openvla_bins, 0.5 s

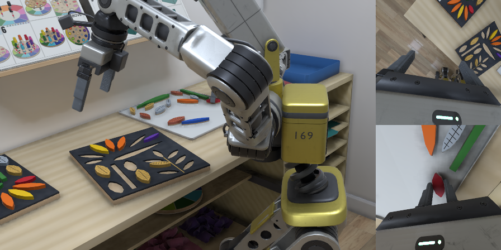R 110 -116 1925, -11 91 40, 13 -39 91, 28. L -198 -64 920, -33 82 47, 28 -39 88, 110. Base. Camera 668, -7 -92 -38

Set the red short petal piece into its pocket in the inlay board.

107 121 90 128 122 125 42 128 128 128 128 128 128 255 128 128 128
